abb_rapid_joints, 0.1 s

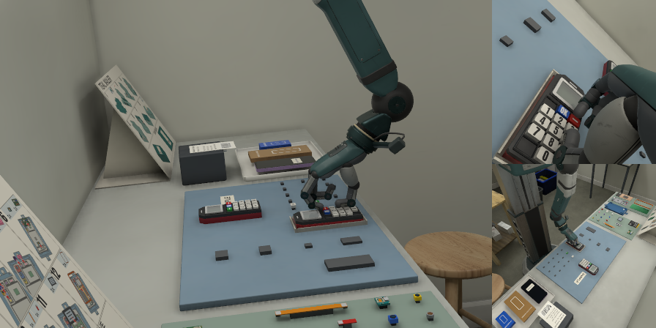R joints -4 96 109 -66 0, 402 38 827, 8 1 -100, 99 6 8, 9, tips 17 31 102, 17 66 108, 7 44 74. Torso joints 951. Camera 462 1191 1249, 8 -96 -26, -99 -5 -9
MoveAbsJ [-3.7,96.0,109.0,-66.4,0.1], vmax, fine, tool0;
g_MoveTo 9.4;
Set_thumb [17.1,30.5,102.3];
Set_index [17.3,66.3,108.0];
Set_middle [6.6,43.7,73.7];
Set_torso [951.5];

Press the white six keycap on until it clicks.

MoveAbsJ [-3.7,98.5,106.1,-67.3,0.0], vmax, fine, tool0;
g_MoveTo 13.9;
Set_thumb [17.2,24.6,109.9];
Set_index [17.3,65.8,107.0];
Set_middle [6.6,43.7,73.8];
Set_torso [949.4];
